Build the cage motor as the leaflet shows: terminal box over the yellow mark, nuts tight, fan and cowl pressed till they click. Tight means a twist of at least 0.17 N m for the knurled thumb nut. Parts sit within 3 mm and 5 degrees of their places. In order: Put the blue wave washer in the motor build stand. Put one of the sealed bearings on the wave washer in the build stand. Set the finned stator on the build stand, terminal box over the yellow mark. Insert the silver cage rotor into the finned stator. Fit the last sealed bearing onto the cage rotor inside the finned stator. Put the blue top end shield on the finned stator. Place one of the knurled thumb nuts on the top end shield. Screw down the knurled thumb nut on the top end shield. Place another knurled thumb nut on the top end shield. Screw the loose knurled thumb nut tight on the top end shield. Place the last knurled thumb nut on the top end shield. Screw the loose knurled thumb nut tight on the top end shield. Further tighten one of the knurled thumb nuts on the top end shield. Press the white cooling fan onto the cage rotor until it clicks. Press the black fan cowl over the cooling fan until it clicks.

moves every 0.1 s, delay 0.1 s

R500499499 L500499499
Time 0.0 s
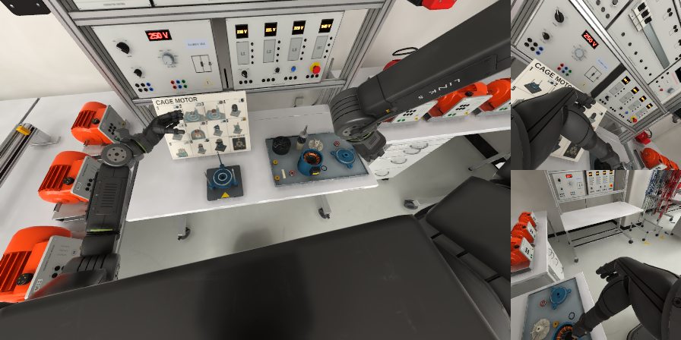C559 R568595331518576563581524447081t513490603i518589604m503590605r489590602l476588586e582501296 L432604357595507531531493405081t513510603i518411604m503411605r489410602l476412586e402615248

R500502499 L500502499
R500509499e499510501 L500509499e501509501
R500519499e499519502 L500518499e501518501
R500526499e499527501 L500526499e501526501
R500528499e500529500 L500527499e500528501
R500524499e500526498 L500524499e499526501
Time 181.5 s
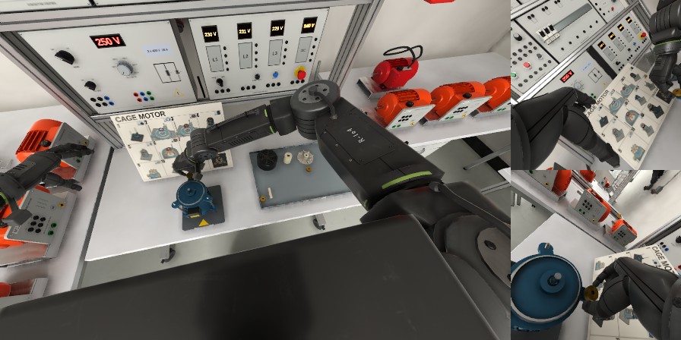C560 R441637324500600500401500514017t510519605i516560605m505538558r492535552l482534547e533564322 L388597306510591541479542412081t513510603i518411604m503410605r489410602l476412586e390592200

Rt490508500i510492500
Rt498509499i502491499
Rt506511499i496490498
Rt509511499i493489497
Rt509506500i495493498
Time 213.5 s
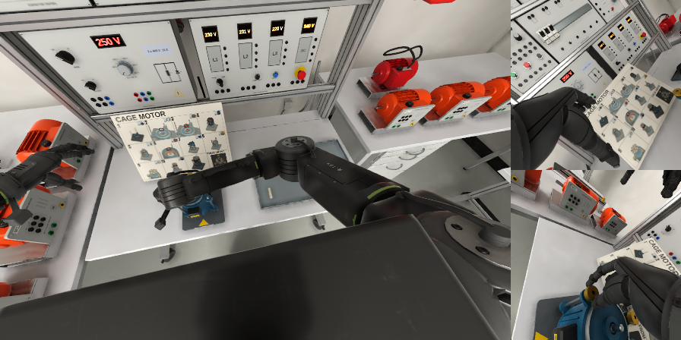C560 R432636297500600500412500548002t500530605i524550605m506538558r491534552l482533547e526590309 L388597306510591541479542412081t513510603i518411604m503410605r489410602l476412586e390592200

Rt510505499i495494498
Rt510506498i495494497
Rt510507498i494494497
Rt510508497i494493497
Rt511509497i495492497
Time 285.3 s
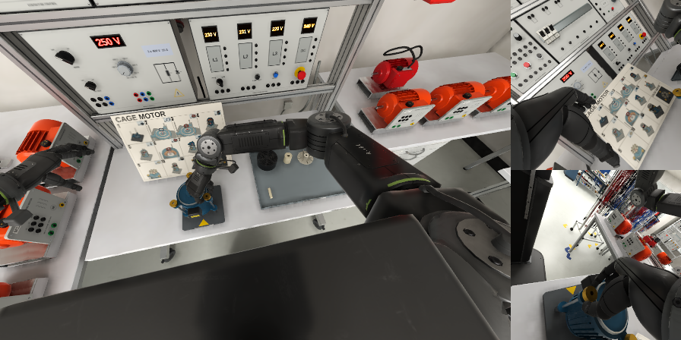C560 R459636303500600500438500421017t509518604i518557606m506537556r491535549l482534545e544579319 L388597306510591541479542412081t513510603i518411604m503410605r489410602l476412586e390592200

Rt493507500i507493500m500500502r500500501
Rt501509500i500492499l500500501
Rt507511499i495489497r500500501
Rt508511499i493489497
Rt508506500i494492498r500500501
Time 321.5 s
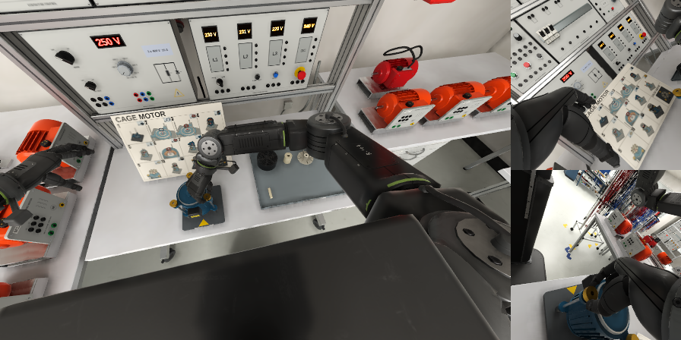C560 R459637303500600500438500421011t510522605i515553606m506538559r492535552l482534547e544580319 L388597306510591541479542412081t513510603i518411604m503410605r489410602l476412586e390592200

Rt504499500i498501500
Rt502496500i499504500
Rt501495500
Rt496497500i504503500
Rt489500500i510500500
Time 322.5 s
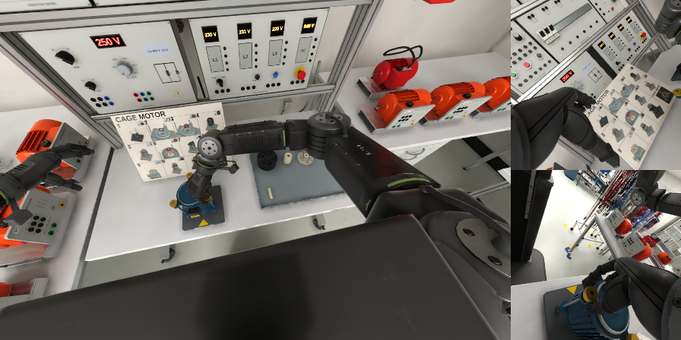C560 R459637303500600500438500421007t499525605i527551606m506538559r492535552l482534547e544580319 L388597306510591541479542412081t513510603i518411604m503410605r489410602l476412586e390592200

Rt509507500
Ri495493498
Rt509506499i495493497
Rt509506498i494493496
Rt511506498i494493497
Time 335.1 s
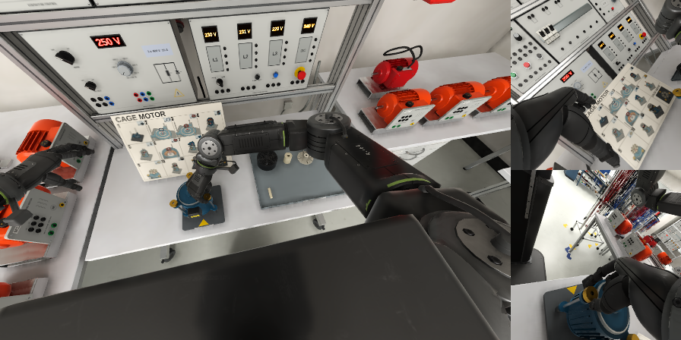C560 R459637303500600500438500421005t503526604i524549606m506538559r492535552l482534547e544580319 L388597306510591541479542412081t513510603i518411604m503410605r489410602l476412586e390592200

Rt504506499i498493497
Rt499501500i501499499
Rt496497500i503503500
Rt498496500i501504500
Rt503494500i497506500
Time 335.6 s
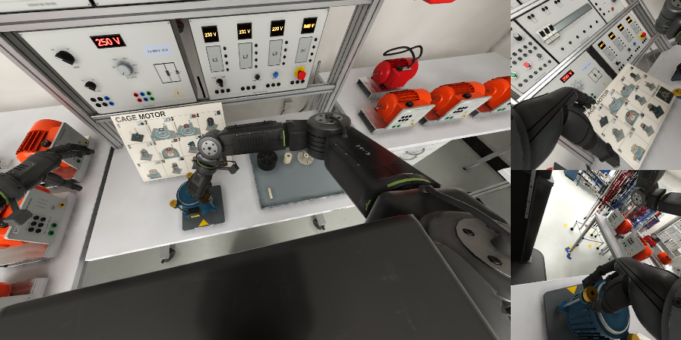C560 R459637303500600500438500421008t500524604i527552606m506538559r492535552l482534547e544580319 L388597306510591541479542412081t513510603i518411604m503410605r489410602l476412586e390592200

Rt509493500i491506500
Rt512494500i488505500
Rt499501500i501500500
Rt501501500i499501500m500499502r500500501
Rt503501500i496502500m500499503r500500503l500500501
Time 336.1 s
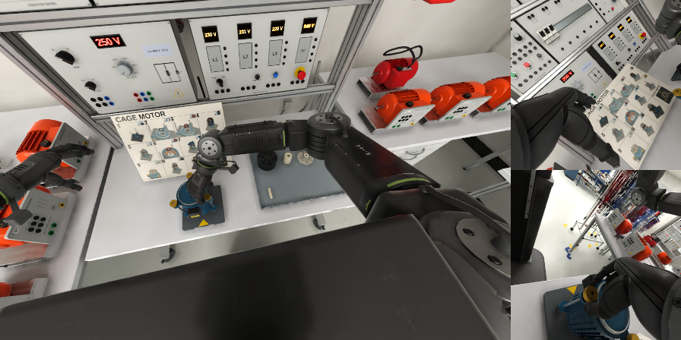C560 R459637303500600500438500421015t506520605i520557606m506537559r492535552l482534547e544580319 L388597306510591541479542412081t513510603i518411604m503410605r489410602l476412586e390592200

Ri493503500
Rt505507500i495498500r500499503l500499502
Rt502506500i498495500l500499502
Rt501506500i499494500
Rt501500500i500493500
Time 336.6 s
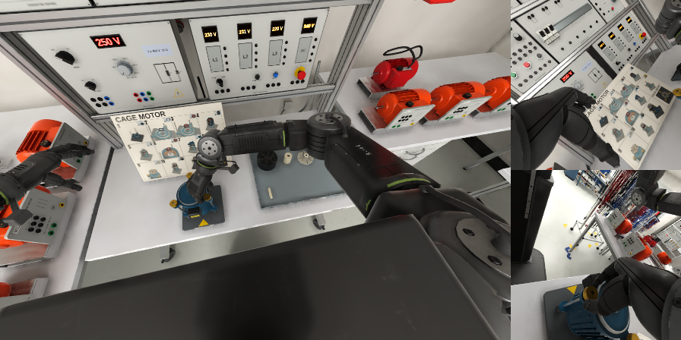C560 R459637303500600500438500421011t512522605i513556606m506536562r492534555l482533550e544580319 L388597306510591541479542412081t513510603i518411604m503410605r489410602l476412586e390592200

Rt500504499i500496499
Rt501509498i501492498m500500499r500500499l500500499
Rt501513497i501491497m500500497r500500497l501500498
hold
Rt502513497i502490497m500500497l501501498
Rt502512497m500500497r500500498l501500498
Rr500500498
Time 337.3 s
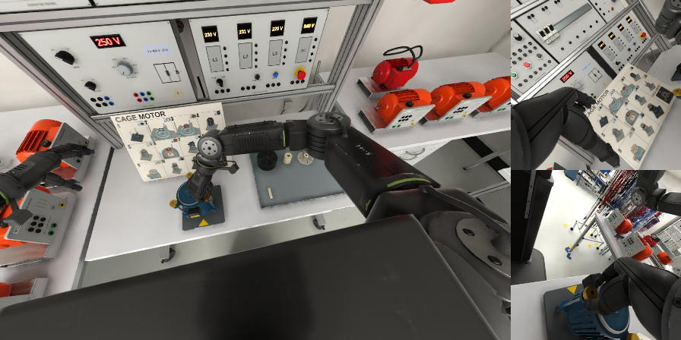C560 R459637303500600500438500421010t512523605i513554606m506537557r492533552l483533547e544580319 L388597306510591541479542412081t513510603i518411604m503410605r489410602l476412586e390592199

Rt501512497m500500497r500500498l500500498
hold
Rm500500498r500500498l500500498
Rm500500498r500500498l500500498
hold
hold
Rt502512497i501490497m500501499r500501499l500501499
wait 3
Rr499501499l500501500
hold
hold
Rt501505499i501495499m500500501r500499501l500499501
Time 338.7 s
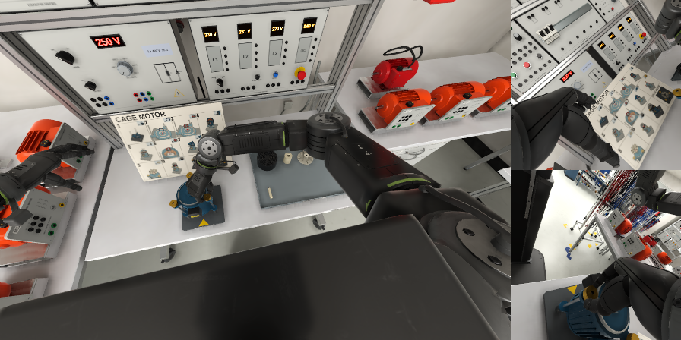C560 R459637303500600500438500421011t512523605i513554606m506538553r491535548l482535543e544580319 L388597306510591541479542412081t513510603i518411604m503410605r489410602l476412586e390592199

Rt500496500i500504500m500500502r501499502
Rt499495500i501505500r501499503l501499502
Rt494497500i505503500m500500502
Rt489502500i511499500m500500502r500500502l501500502
Rt487506500i513494500
Rt490508500i509493500m500500502r500500501l500500501
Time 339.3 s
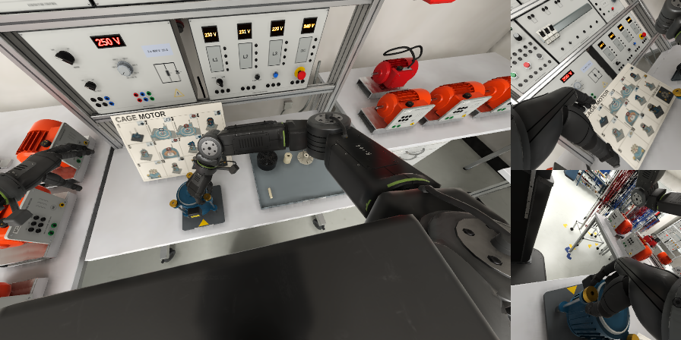C560 R459637303500600500438500421014t502521605i523556606m506538556r492534551l482534546e544580319 L388597306510591541479542412081t513510603i518411604m503410605r489410602l476412586e390592200

Rt498509500i503492499r500500501
Rt505510499i496490498l500500501
Rt509511499i494489497r500500501
Rt509506500i494492498m500500501
Rt509505500
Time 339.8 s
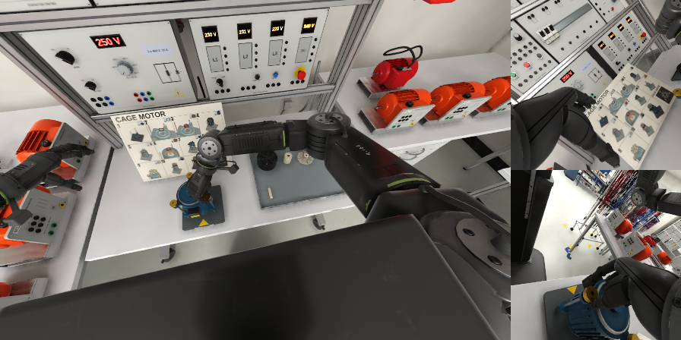C560 R459637303500600500438500421002t500529605i525549606m506538558r492534552l482534547e544580319 L388597306510591541479542412081t513510603i518411604m503410605r489410602l476412586e390592200

Ri494493497
Rt510505499r500500501
Rt511506498i494493496
Rt511507498i494492497
Rt511508498i494492497
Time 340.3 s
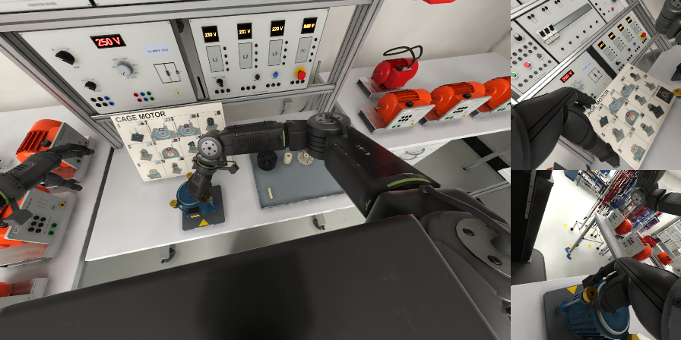C560 R459637303500600500438500421007t504525605i518553606m506538558r492534553l482534547e544580319 L388597306510591541479542412081t513510603i518411604m503410605r489410602l476412586e390592200

Rt511509497
hold
Rt506498500i498501500
Rt505496500i498504500
Rt505495500i499505500l500500501
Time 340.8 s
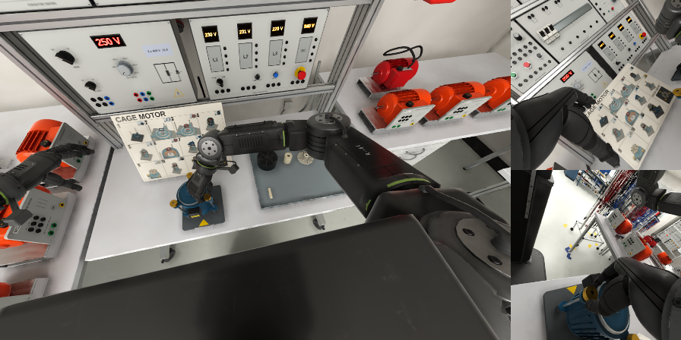C560 R459637303500600500438500421013t511521605i513555606m506538558r492534553l482534547e544580319 L388597306510591541479542412081t513510603i518411604m503410605r489410602l476412586e390592200

Rt499497500i502503500
Rt491500500i508500500
Rt486505500i513496500
Rt487507500i513493500
Rt494508500i507493500
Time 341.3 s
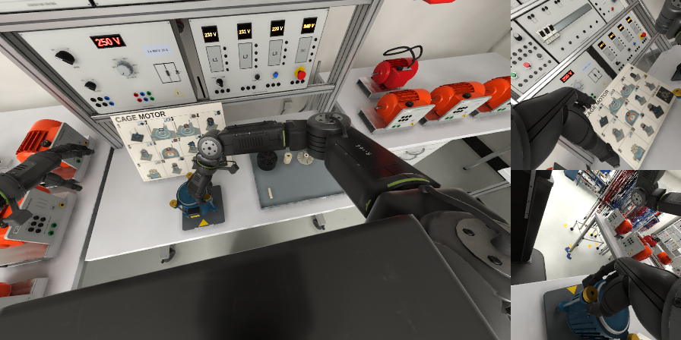C560 R459637303500600500438500421012t500522605i525555606m506538558r492534553l482534548e544580319 L388597306510591541479542412081t513510603i518411604m503410605r489410602l476412586e390592200

Rt502510500i499491499
Rt508511499i494489497
Rt510507500i494491497
hold
Ri494493497
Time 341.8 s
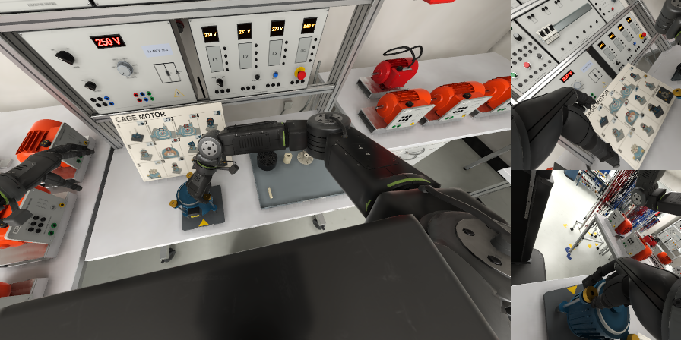C560 R459637303500600500438500421001t503530605i524549606m506538558r492534553l482534548e544580319 L388597306510591541479542412081t513510603i518411604m503410605r489410602l476412586e390592200

Rt507504499
Rt509504498i494493497
Rt510505498i494493497
Rt511506498i494493497
Rt511508498i494492497
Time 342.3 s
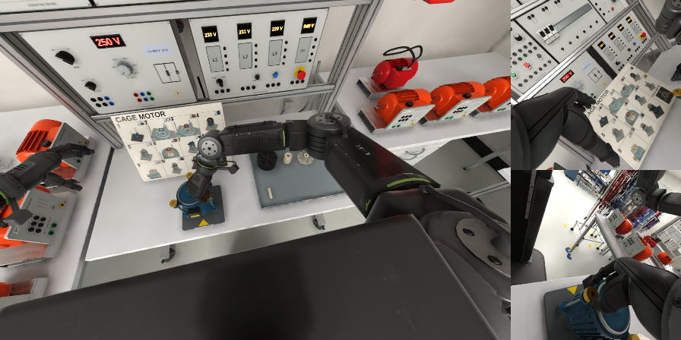C560 R459637303500600500439500421007t505525605i518552606m506538558r492534553l482534548e544580319 L388597306510591541479542412081t513510603i518411604m503410605r489410602l476412586e390592200

hold
Rt507499500i497501500
Rt506497500i499503500
Rt505495500i499505500
Rt501496500i500504500
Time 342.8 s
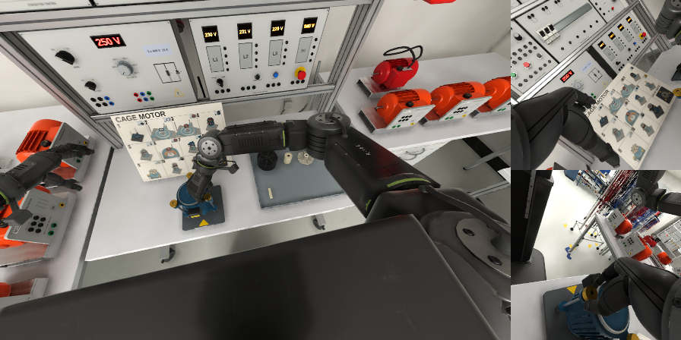C560 R459637303500600500438500421014t512520605i513556606m506538558r492534553l482534548e544580319 L388597306510591541479542412081t513510603i518411604m503410605r489410602l476412586e390592199

Rt494499500i506502500
Rt488503500i512497500
Rt486507500i514493500
Rt490508499i509492499
Rt498509500i501492499
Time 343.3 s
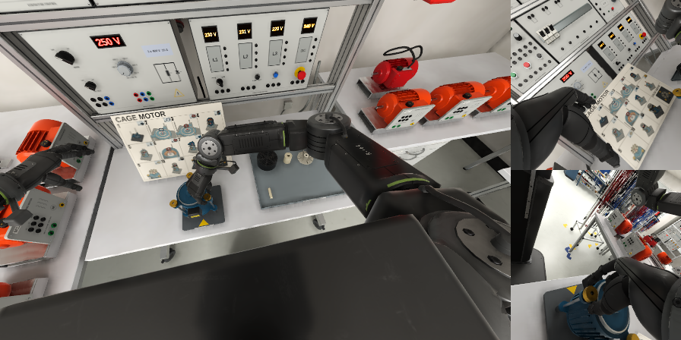C560 R459637303500600500438500421009t498524605i527553606m506538558r492534553l482534548e544580319 L388597306510591541479542412081t513510603i518411604m503410605r489410602l476412586e390592200

Rt506510500i495490498
Rt509511499i493489497
Rt509506500i495492498
Rt509505500
Rt510505499i495493497
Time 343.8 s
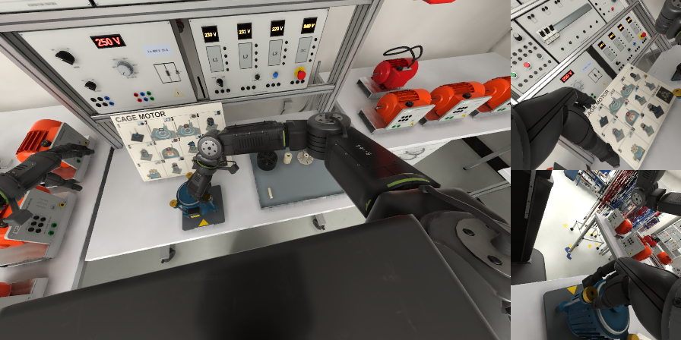C560 R459637303500600500438500421003t501528605i524550606m506538558r492534553l482534548e544580319 L388597306510591541479542412081t513510603i518411604m503410605r489410602l476412586e390592200

Rt510505499i494493497
Rt511506498i493493496
Rt512506498i493493497
Rt513507498i494492497
Rt513508498
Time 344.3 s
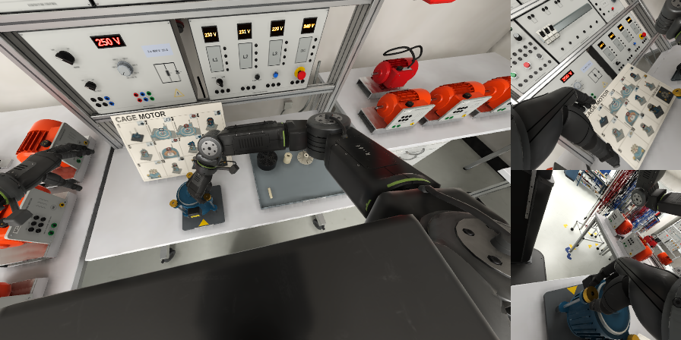C560 R459637303500600500439500421007t504525604i515553606m506538558r492534553l482534548e544580319 L388597306510591541479542412081t513510603i518411604m503410605r489410602l476412586e390592200

hold
Rt508506499i500493498
Rt508499500i500499499
Rt508493501i499505500
Ri499505500
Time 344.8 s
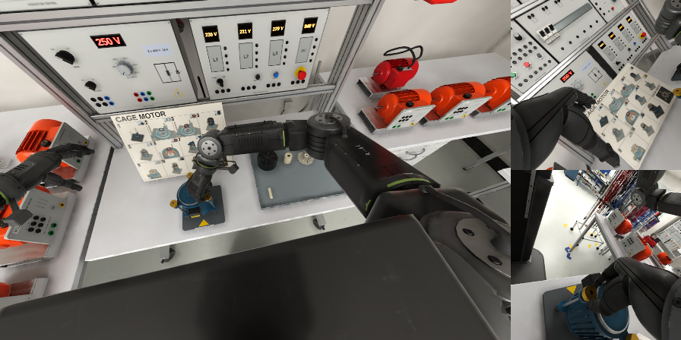C560 R459637303500600500438500421012t510522605i513555605m506538558r492534553l482534548e544580319 L389597306510591541479542412081t513510603i518411604m503410605r489410602l476412586e390592199

Rt503496500
hold
Ri500501500
hold
Rt500501500m500500501
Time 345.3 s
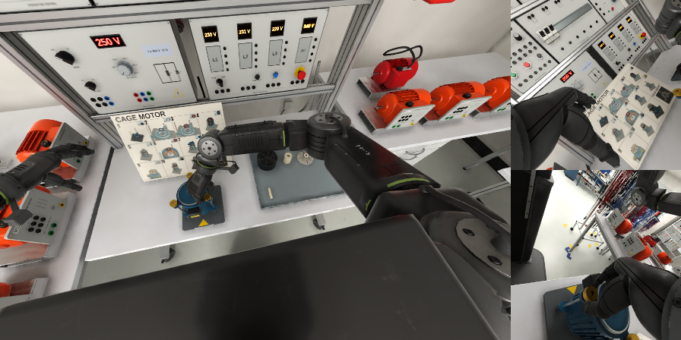C560 R459637303500600500438500421018t513518605i512559606m506538559r492534553l482534548e544580319 L388597306510591541479542412081t513510603i518411604m503410605r489410602l476412586e390592200

Rm499499503r499500502l500500501
Ri500501500l500499502
R501499499500499500500t499499500i500502500m500499503
R501499499500493500500r500500501
R501499500500488500500m500500501
R502500500500483500500t500499500
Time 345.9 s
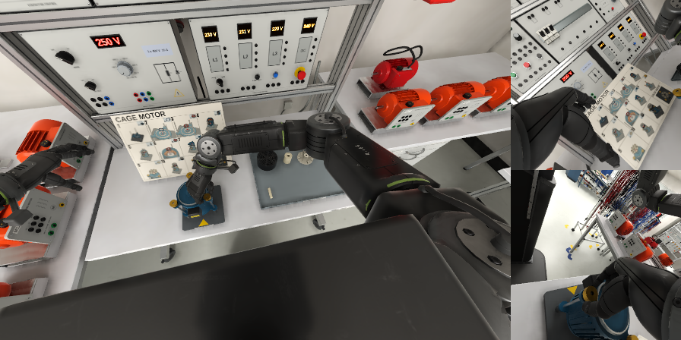C560 R459637303500600500443500418018t512518605i512561606m506536562r491534556l482533550e543580319 L388597306510591541479542412081t513510603i518411604m503410605r489410602l476412586e390592200

R502500500500484500500
R501500499500488500500
R501499499
hold
hold
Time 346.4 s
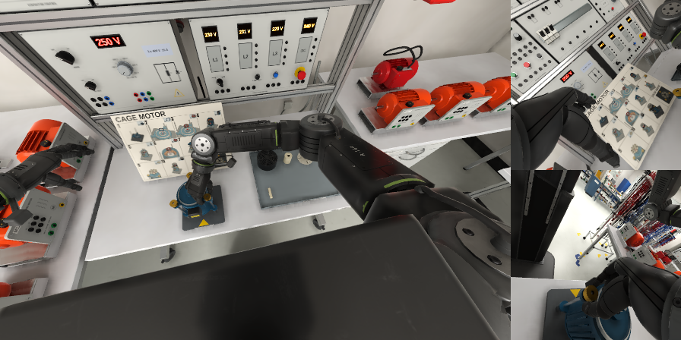C560 R459637303500600500456500410019t512517605i512561606m505536562r492534556l482533550e539580318 L388597306510591541479542412081t513510603i518411604m503410605r489410602l476412586e390592200

hold
Rt500505500i500495500
Rt500506500i500493500
hold
Rt500505500i500493500
Rt501503499i501495499
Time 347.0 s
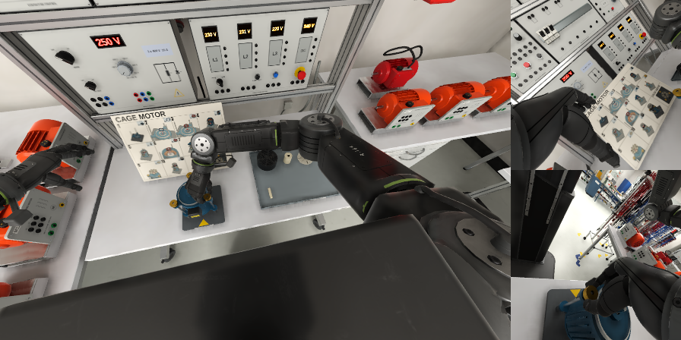C560 R459637303500600500456500410011t512522605i512555606m505536562r492534556l482533550e539580318 L388597306510591541479542412081t513510603i518411604m503410605r489410602l476412586e390592200

Rt502519493i504480492m500500498r500500498l500500499
Rt504533484i507467482m500500497l501500498
Rt505539479i508462476r500500497
Rm500500497l501501498
Rt506538479m500500497r500500498l501500498
Rr500500498l500500498
Rm500500497r500500498l500500498
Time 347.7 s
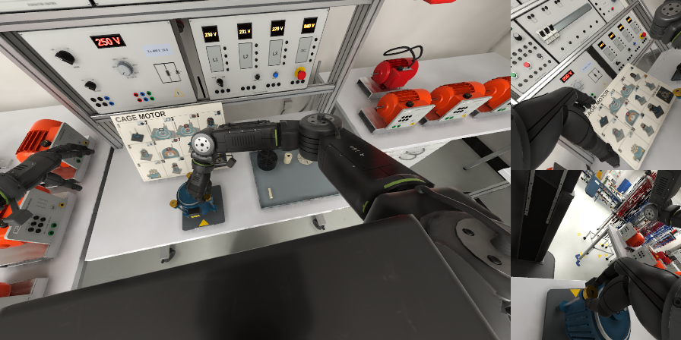C560 R459637303500600500456500410008t512525604i513554605m505537557r492533552l483533547e539580318 L388597306510591541479542412081t513510603i518411604m503410605r489410602l476412586e390592199

hold
Rm500500498r500500498l500500498
Rm500500498r500500498
R502499499500503500500
R502499499500507500500
R502499499500510500500m500501499r500501499l500501499
R502499499500512500500
